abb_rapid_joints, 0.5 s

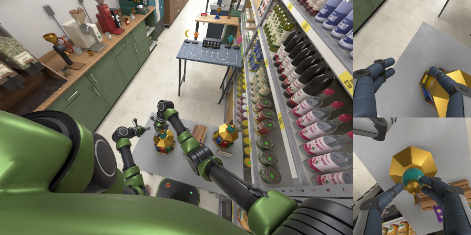R joints -46 34 63 39 -111 75, 424 221 243, 0 0 -100, 94 -33 0, 36, tips 0 -27 146, 12 26 147, -12 26 146. L joints 41 -18 116 48 -82 65, 419 384 210, 47 22 -85, 46 -89 2, 69, tips 0 44 145, 12 -43 147, -12 -43 146. Torso joints 813. Base. Camera 100 21 1006, 52 15 -84, 27 -96 0
T_ROB_R: MoveAbsJ [-45.5,33.8,62.7,38.6,-111.1,74.6], vmax, fine, tool0;
T_ROB_R: g_MoveTo 35.8;
T_ROB_R: Set_thumb [0.0,-26.7,145.7];
T_ROB_R: Set_index [11.5,26.2,146.9];
T_ROB_R: Set_middle [-11.5,26.3,146.4];
T_ROB_L: MoveAbsJ [41.4,-17.9,116.4,47.8,-82.4,64.7], vmax, fine, tool0;
T_ROB_L: g_MoveTo 69.5;
T_ROB_L: Set_thumb [0.0,44.0,145.1];
T_ROB_L: Set_index [11.5,-42.6,146.7];
T_ROB_L: Set_middle [-11.5,-42.7,146.5];
Set_torso [813.5];
Set_base [0.0,0.0,0.0];

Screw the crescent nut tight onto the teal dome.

T_ROB_R: MoveAbsJ [-45.2,32.5,64.6,39.2,-108.3,78.5], vmax, fine, tool0;
T_ROB_R: g_MoveTo 4.2;
T_ROB_R: Set_thumb [0.0,-10.7,142.1];
T_ROB_R: Set_index [11.5,11.8,144.4];
T_ROB_R: Set_middle [-11.5,12.5,144.5];
T_ROB_L: g_MoveTo 70.4;
T_ROB_L: Set_index [11.5,-43.5,146.7];
T_ROB_L: Set_middle [-11.5,-42.9,146.4];
Set_base [-0.1,0.0,0.0];
